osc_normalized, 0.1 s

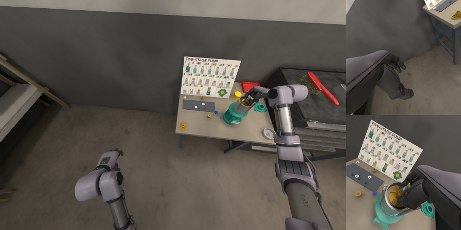R 582 -524 1000, 2 21 -98, 98 -18 -2, 7, tips 15 31 124, 22 60 125, 5 45 63, -12 43 56, -28 40 51. L 346 262 915, -1 6 -100, -100 2 1, 59, tips 15 -10 125, 24 -84 126, 5 -84 125, -14 -85 122, -36 -84 109. Base. Camera 225 -9 1574, 48 -7 -87, -14 -99 0

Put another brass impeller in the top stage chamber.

[0.002, -0.002, -0.003, 0.000, 0.000, 0.053, 1.00, 0.003, 0.009, -0.006, 0.000, -0.009, -0.009, 0.000, 0.000, 0.000, 0.000, 0.000, 0.000, 0.000, 0.000, 0.000, 0.000, 0.000, 0.000, 0.000, 0.000, 0.000, -0.25, 0.000, 0.000, 0.000, 0.000, 0.000, 0.000, 0.000, 0.000, 0.000, 0.000, 0.000, 0.000, 0.000, 0.000, 0.000, 0.000, 0.000, 0.000]
